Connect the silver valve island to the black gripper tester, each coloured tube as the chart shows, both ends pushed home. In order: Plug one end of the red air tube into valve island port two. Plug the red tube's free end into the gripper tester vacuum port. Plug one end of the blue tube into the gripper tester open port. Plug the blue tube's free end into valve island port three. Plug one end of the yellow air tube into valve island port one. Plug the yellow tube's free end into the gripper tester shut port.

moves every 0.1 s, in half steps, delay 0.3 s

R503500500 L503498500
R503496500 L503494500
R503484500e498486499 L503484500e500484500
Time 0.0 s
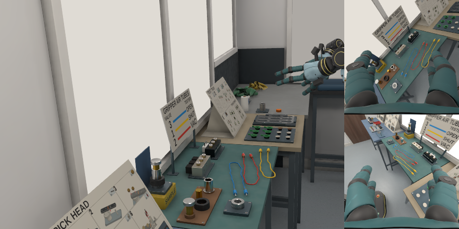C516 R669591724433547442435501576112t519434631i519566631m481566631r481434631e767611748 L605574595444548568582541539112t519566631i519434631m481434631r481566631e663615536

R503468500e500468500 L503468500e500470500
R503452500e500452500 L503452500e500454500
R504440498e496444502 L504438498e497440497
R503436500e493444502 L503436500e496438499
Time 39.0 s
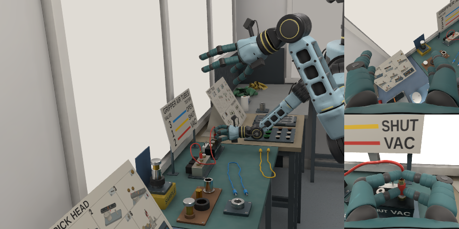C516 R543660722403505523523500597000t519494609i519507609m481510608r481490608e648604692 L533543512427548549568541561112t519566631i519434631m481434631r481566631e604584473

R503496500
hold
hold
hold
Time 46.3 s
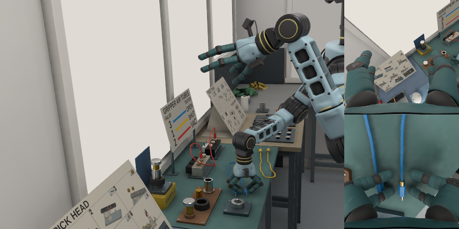C516 R562684603500600501600500502021t519482609i519519609m481519609r481481609e624613646 L532543513427548549568541561112t519566631i519434631m481434631r481566631e604584473

Rt500505500i500495500m500495500r500505500
Rt500505500i500495500m500495500r500505500
Rt500505500i500495500m500500499r500499500
Rt500505500i500495500r500499499
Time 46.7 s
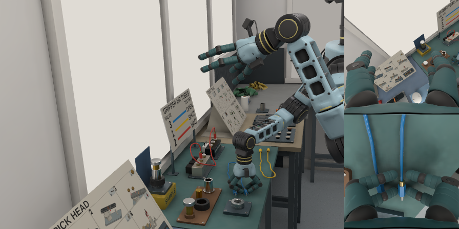C516 R562684603500600501600500502009t519488609i519513609m481514609r481487609e624613646 L532543513427548549568541561112t519566631i519434631m481434631r481566631e604584473

Rt500505500i500495500m500501499
Rt500505499i500494499
Rt500501499i500496499
R503498500t500504496i500494495m500495497r500505497
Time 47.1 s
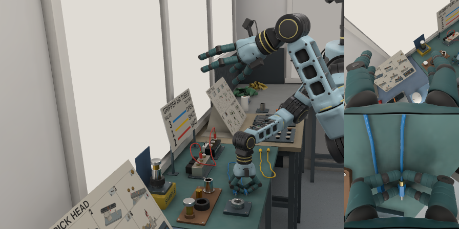C516 R562684603500600501600500502000t519492609i519509610m481513610r481487610e624613646 L532543513427548549568541561112t519566631i519434631m481434631r481566631e604584473

R503496500t500504496
R502494501
R502490501r500503499
R502486501
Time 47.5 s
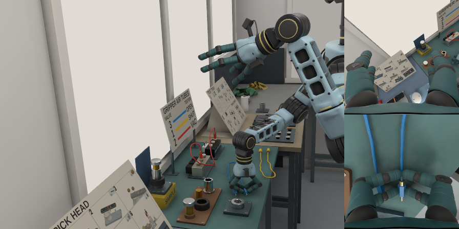C516 R562683603500600501600500502000t519493610i519507610m481513609r481488608e624613646 L532543513427548549568541561112t519566631i519434631m481434631r481566631e604584473

R502480501m500497499r500503499
R502474501t500505497i500493495
R503470503m500496498r500504498
R504468501t500505496i500492494m500495497r500505497
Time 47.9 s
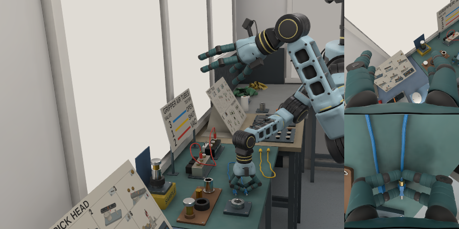C516 R562682603500600501600500502000t519493610i519508610m481511607r481489608e624613646 L532543513427548549568541561112t519566631i519434631m481434631r481566631e604584473

R503470500t500506496i500491494
R502478501t500506495i500491493m500494496r500506496
R502486501i500490492
Rt500507495m500493495r500507495
